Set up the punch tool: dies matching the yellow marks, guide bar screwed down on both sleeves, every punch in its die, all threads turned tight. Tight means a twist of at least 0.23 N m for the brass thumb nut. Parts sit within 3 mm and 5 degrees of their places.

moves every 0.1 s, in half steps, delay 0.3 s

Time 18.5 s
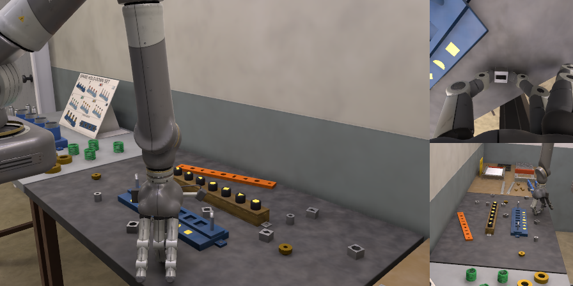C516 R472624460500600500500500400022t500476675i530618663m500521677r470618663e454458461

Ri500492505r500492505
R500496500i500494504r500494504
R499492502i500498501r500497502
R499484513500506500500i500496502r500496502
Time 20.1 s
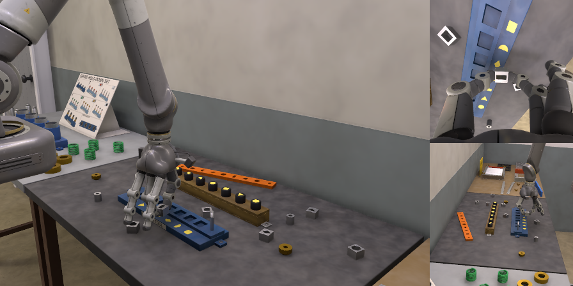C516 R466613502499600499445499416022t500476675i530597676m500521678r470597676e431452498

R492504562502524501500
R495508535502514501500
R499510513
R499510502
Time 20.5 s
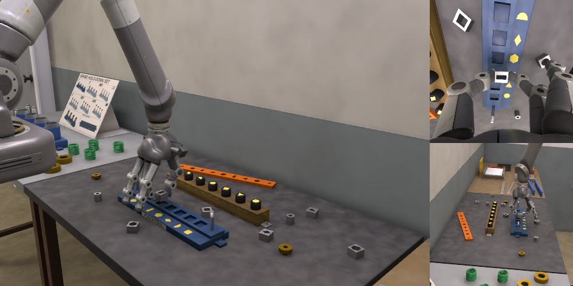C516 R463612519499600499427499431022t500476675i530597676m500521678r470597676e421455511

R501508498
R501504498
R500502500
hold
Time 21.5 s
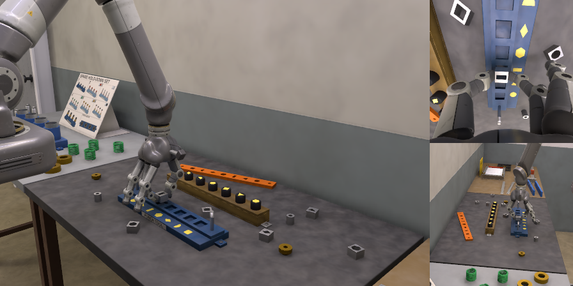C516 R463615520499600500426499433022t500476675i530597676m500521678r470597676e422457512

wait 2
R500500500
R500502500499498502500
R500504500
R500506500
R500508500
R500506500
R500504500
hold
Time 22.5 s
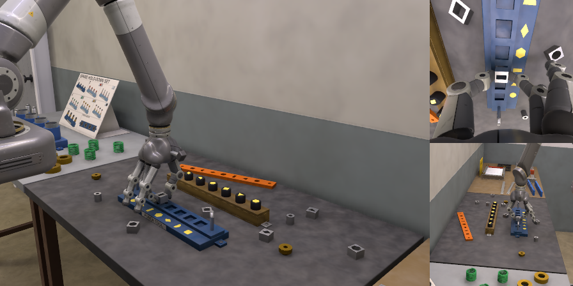C516 R463616521498600499427498432022t500476675i530597676m500521678r470597676e423458513

hold
Rt500509497i500499500m500485495
Rt500503499m500495499
Rt500499500i500501500m500501500
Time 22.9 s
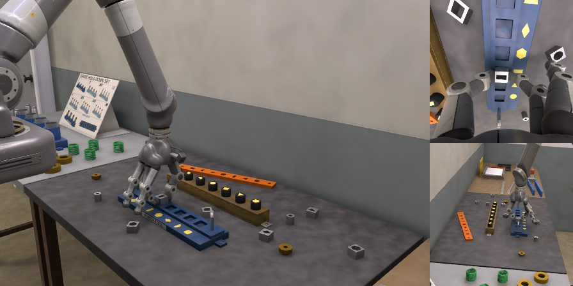C516 R463617521498600500427498432022t500476675i530597676m500521678r470597676e424458513

Rt500498500i500501500m500502500
Rt500497500m500503500
Rt500497500
Rm500502500
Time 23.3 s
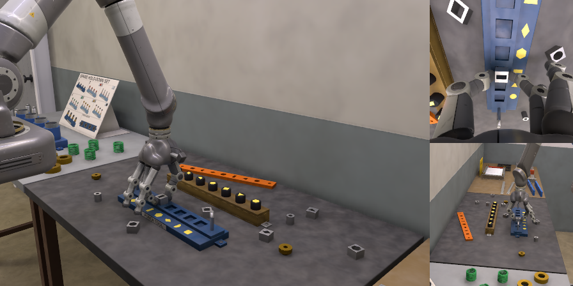C516 R463617521498600500427498432026t500475676i530598675m500523678r470597676e424458513

hold
Ri500507496m500502500r500508496
Rt500499500i500515491r500516491
Ri500516490r500521487
Rt500499500i500516489r500518487
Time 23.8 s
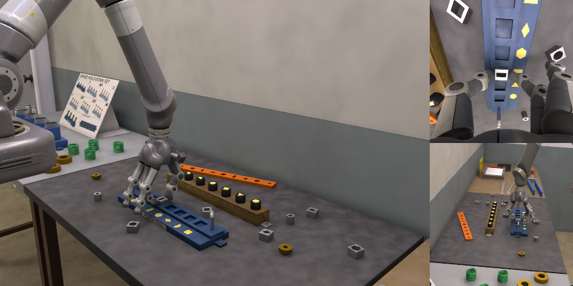C516 R463617521498600499427498432031t500472676i530598675m500526678r470598675e424458513

Ri500514489r500513490
Ri500511491r500505496
R500494500r500505496
R501484498500502500500r500505496
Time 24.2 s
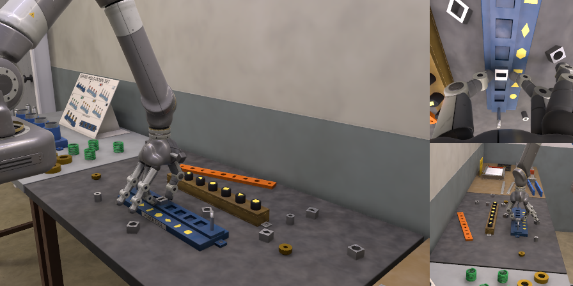C516 R463617521498600499427498432033t500471676i530617663m500527678r470618663e424458513

R503458493500508500500i500502499
R511434485501514498500t500496500m500504500
R525428463498518499500t500495500m500505500
R540438439498520499500
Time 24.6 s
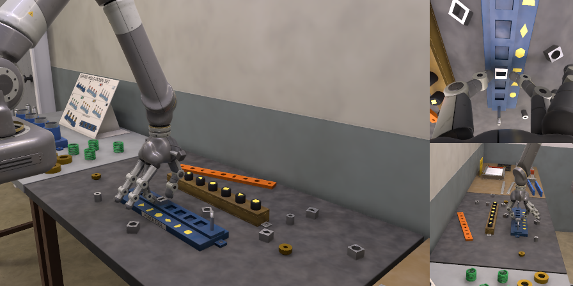C516 R463612520498600500425498434033t500471676i530624657m500527678r470623658e420455512

R555462421500522500500
R561486411500522500500e544496465
R564502410500522500500e555508470
R564508410500522500500e557514475
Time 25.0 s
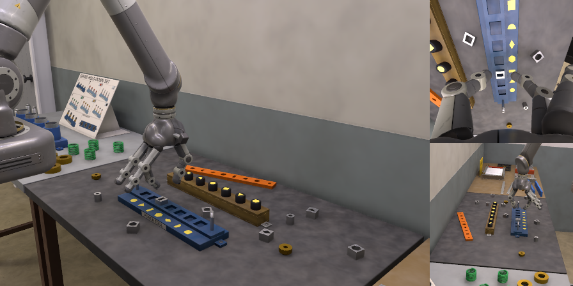C516 R471599508499600500416499446042t500467676i530625657m500531678r470625657e417448504

R561510411498520499500e556518477
R561510411498520499500e556520477
R560510409500522500500
R562510409501522498500
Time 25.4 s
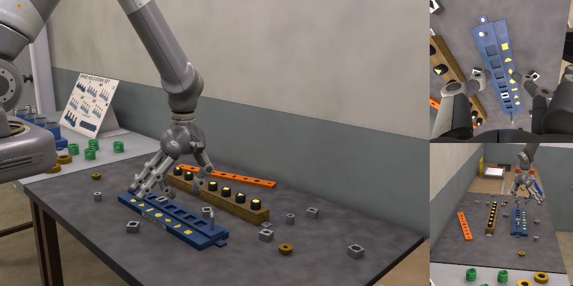C516 R485601488499600500408499461043t500466676i530625657m500532678r470625657e430451497

R562510409499522497500
R561510411498522499500
R561508411498520499500
R561508411501520498500
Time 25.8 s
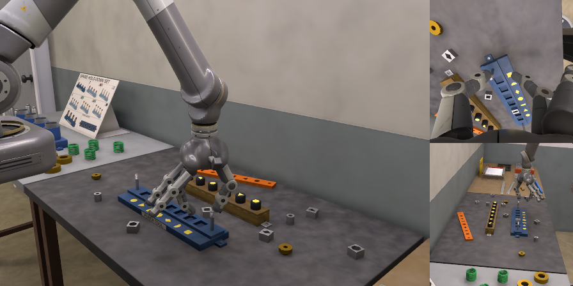C516 R501603466499600500402499479043t500466676i530625657m500532678r470625657e443456491

R561510411501522498500
R561510411499522497500e552538457
R561510411499522497500
R559508410501522498500
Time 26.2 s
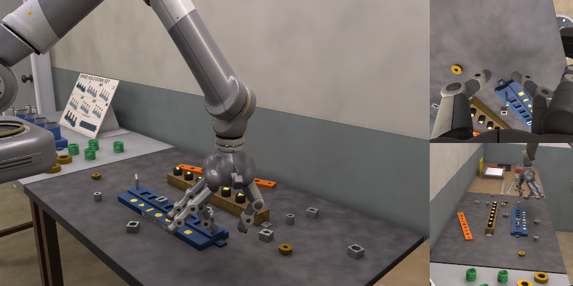C516 R513605448499600501400499493043t500466676i530625657m500532678r470625657e455465484

R561510411501520498500
R561512413499520497500
R555514420499520497500
R549516430499518497500
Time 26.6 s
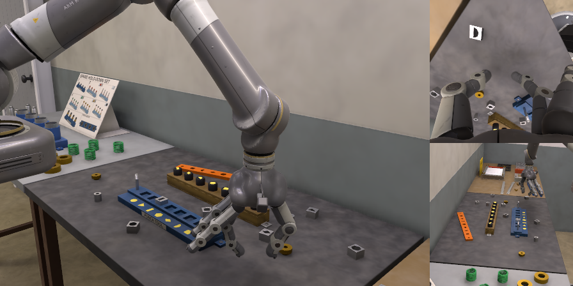C516 R526607428499600501400499510043t500466676i530625657m500532678r470625657e466475474

R532518453499512497500
R517518477
R506512492
hold
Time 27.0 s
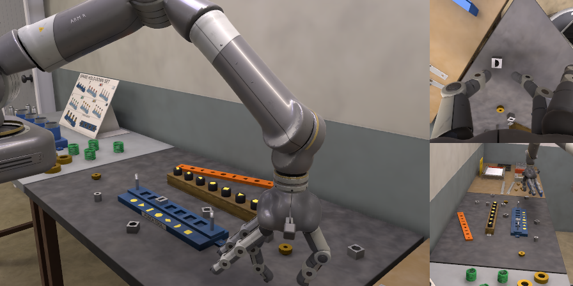C516 R537611413500600501403500523043t500466676i530625657m500532678r470625657e474486465

hold
R499500502
hold
hold
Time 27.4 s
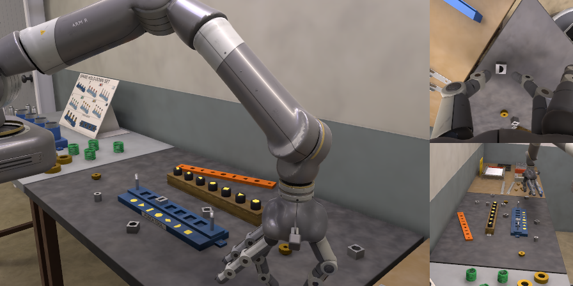C516 R538613412500600501403500523043t500466676i530625657m500532678r470625657e474488464

R500506500
R502514501499500502500
R501528503
R501538503
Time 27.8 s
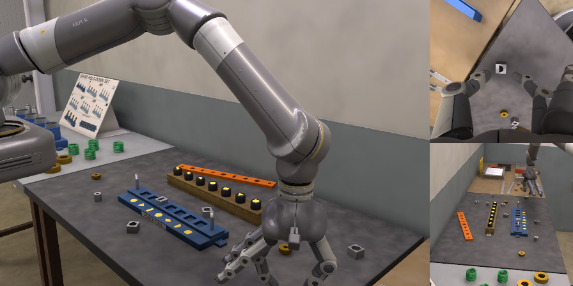C516 R538613412501600500403501523043t500466676i530625657m500532678r470625657e475488464

R499538502
R500530500t500504500m500496500
R500520500t500512500m500488500
R500510500m500488500
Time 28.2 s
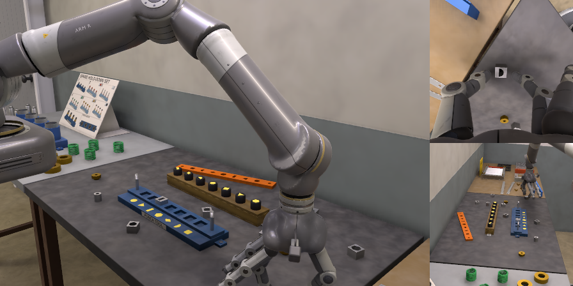C516 R538621413500600500403500523043t500466676i530625657m500532678r470625657e477493464

Rt500503499i500499501m500496499r500499501
Rt500507498i500497503m500490497r500496503
Rt500511496i500493506m500483493r500493506
Rt500514496i500491507m500480493r500493506
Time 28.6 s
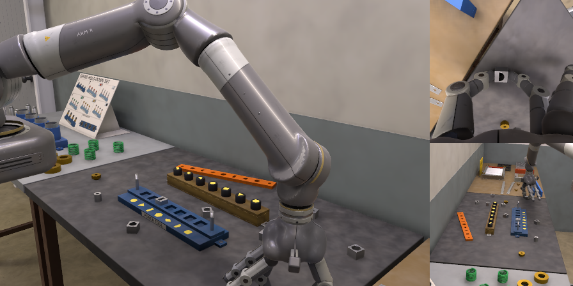C516 R538623413500600500403500523026t500474676i530625657m500523678r470624657e477495463

Ri500492507r500492506
Rt500513496i500492506m500481493r500492506
Ri500492505r500492506
Ri500492505r500492505
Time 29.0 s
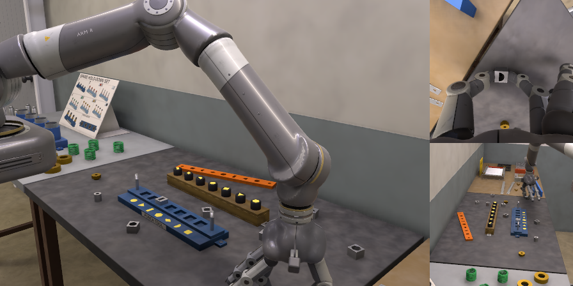C516 R538623413500600500403500523022t500476675i530616664m500521677r470617663e477495463

Ri500492505r500492505
R499496502i500492505r500493504
R499492502i500492505r500493504
R499476502500490500500
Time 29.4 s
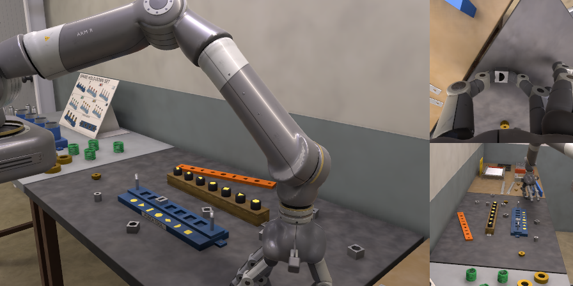C516 R538623413500600500403500523022t500476675i530607670m500521677r470607670e477495463

R497456503500476500500r500495503
R488434517500458500500e473438501
R477422536499444502500e462420507
R463430558499436502500
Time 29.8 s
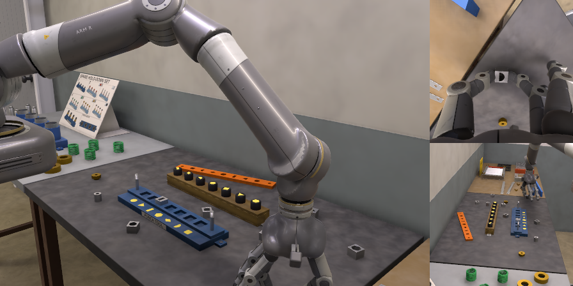C516 R538618413500600500401500514022t500476675i530600675m500521678r470600674e476490464

R453450576499434502500
R447472586499434502500
R445486589501434503500
R445492589501432503500
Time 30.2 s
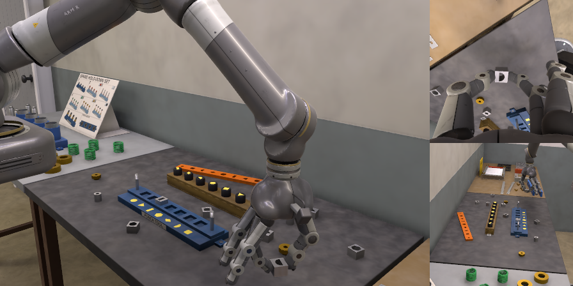C516 R529603427500600499407500462022t500476675i530599675m500521678r470599675e466473467

R443494589499434502500
R442496590501434503500
R442496590501434503500
R446496588500436500500
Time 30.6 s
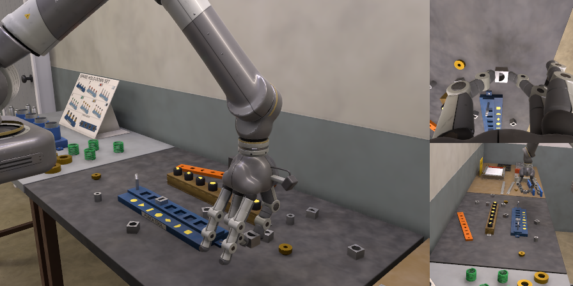C516 R518602444500600499434499425022t500476675i530599675m500521678r470599675e456461473

R445496589500436500500
R443496589501434503500
R443498589501434503500e467478510
R443500589501434503500e469480510
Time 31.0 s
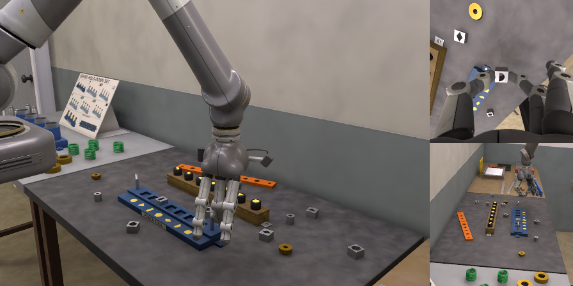C516 R505601464501600498479499402022t500476675i530599675m500521678r470599675e446453477

R444504587499436502500e475486517
R447520584500436500500
R453538576502438501500
R466550551501446503500
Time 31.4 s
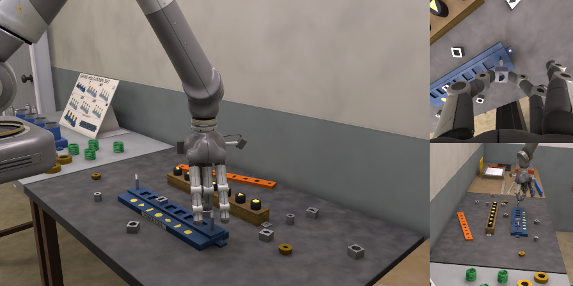C516 R493601484500600498530498405022t500476675i530599675m500521678r470599675e439449481

R483552528502458501500
R493538510502478501500
R499522502500494500500
R500512500
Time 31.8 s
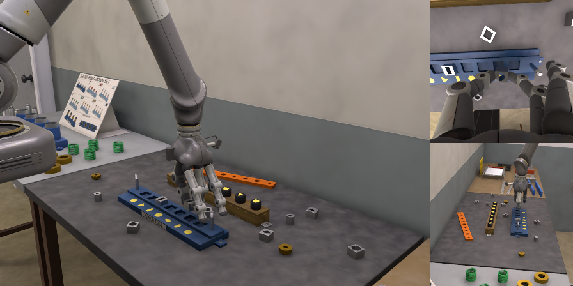C516 R485611496500600498566499425022t500476675i530599675m500521678r470599675e443454485

R500508500
hold
hold
R500500500
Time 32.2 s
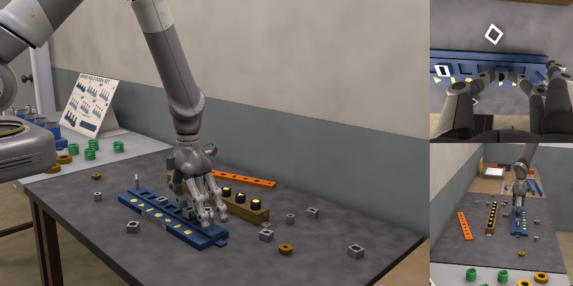C516 R485615497500600498568499427022t500476675i530599675m500521678r470599675e446456486

hold
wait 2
R498500499501498498500
R498502499
R498502499
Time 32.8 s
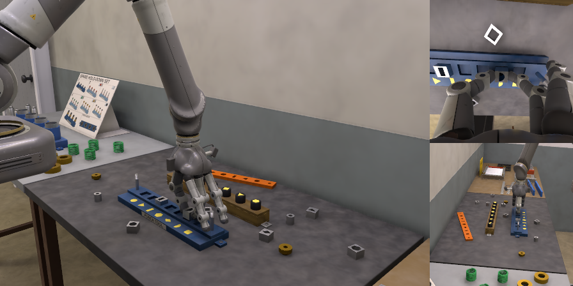C516 R485615496500600498568499427022t500476675i530599675m500521678r470599675e446456486

R500504500
R500504500
R500504500
hold
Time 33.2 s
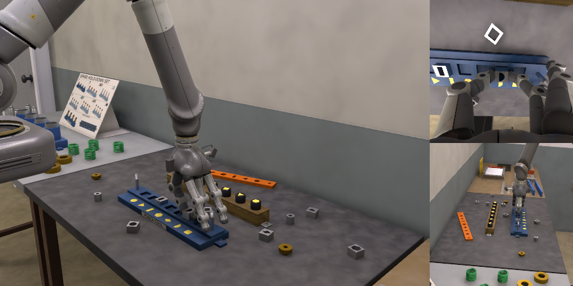C516 R485616496501600499569498427022t500476675i530599675m500521678r470599675e446456486

hold
Rt500509497m500485495
Rt500503499m500495499
Rt500499500m500501500
Rt500498500m500502500
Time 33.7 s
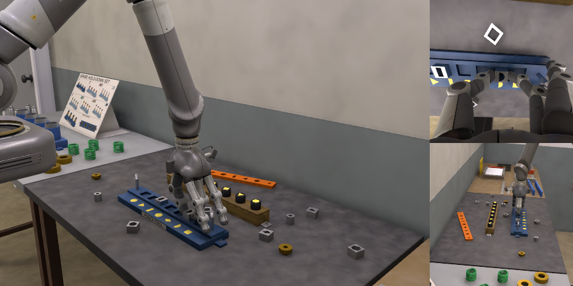C516 R485617496501600499569498427022t500476675i530599675m500522678r470599675e447457486

Rt500496500m500503499
hold
Rt500497500
Ri500509494r500510494
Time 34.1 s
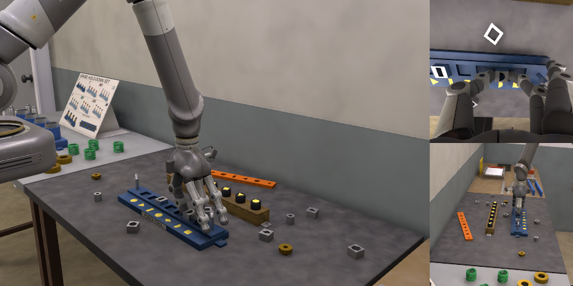C516 R485617496501600499569498427026t500475675i530599675m500524678r470599675e447457486

Rt500498500i500514491m500501500r500515491
Ri500515490r500515490
Ri500516489m500501501r500513490
Ri500513490r500511491
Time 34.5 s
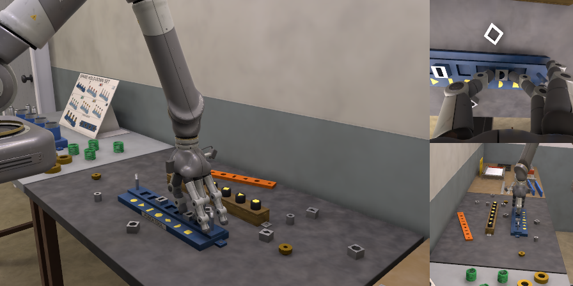C516 R485617496501600499569498427031t500472675i530603673m500526677r470603673e446457486

Rr500510492
Ri500504496r500507494
R500494500i500504496r500504497
R500484500
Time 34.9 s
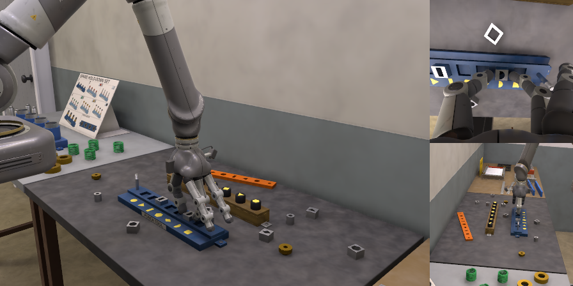C516 R485617496501600499569498427033t500471675i530622660m500527678r470619661e446457486

R502458501499498497500i500503497
R508434501499496497500t500496501m500504500
R526422505498494499500
R549428509497494501500t500496500i500503497m500504500
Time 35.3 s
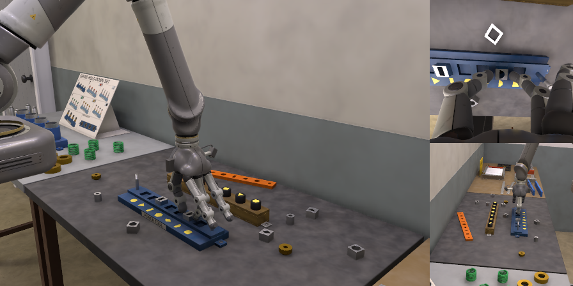C516 R485614496501600499569498427033t500471675i530621661m500527678r470625657e443454486

R577462514497494501500i500503497
R595498518498494499500
R603516520498494499500i500506494
R603516520500494500500
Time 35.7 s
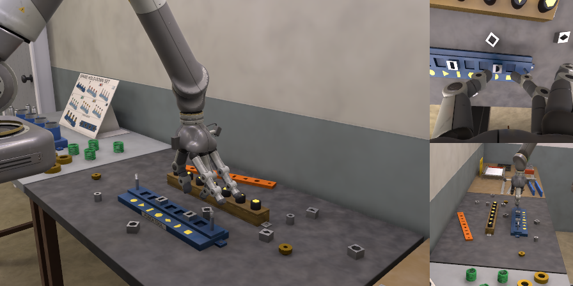C516 R493598498503600498572496430041t500467676i530619662m500531678r470625657e438449484

R601514519501494498500
R601514519499492497500e553556504
R603514520499492497500
R603514520499494497500
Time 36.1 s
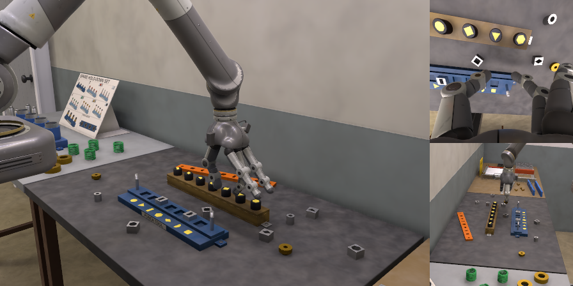C516 R515601502503600497575496434042t500466676i530618662m500531678r470625657e450461487

R601514519500494496500
R598514520500494496500
R597514519499494497500
R595514518499494497500
